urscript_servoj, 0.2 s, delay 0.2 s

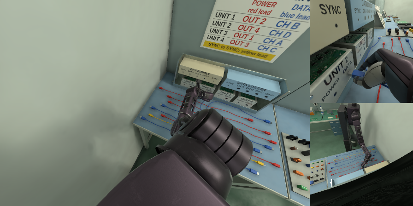R joints 12 15 68 76 -56 -59 118, 182 -673 921, 18 -68 -71, -94 -33 8, 4, tips 13 27 104, 13 51 106, 6 37 55, -9 36 48, -19 35 44. Torso joints 814. Base. Head -45 55. Camera 100 -53 1525, 41 -40 -82, -71 -71 0
servoj([0.2180, 0.2623, 1.1942, 1.3185, -0.9735, -1.0354, 2.0558])
rq_move(241)
set_thumb([0.013, 0.027, 0.104])
set_index([0.013, 0.051, 0.106])
set_middle([0.006, 0.037, 0.055])
set_ring([-0.009, 0.036, 0.048])
set_little([-0.019, 0.035, 0.044])
set_torso([0.814])
set_base([0.000, 0.000, 0.0000])
set_head([-0.7841, 0.9612])

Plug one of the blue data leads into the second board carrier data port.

servoj([0.2127, 0.2549, 1.1882, 1.2978, -1.0211, -0.9905, 2.1555])
rq_move(255)
set_thumb([0.015, 0.040, 0.100])
set_index([0.015, 0.038, 0.100])
set_middle([0.006, 0.038, 0.054])
set_ring([-0.009, 0.036, 0.047])
set_little([-0.018, 0.035, 0.043])
set_base([0.000, 0.000, 0.0001])
set_head([-0.7825, 0.9607])
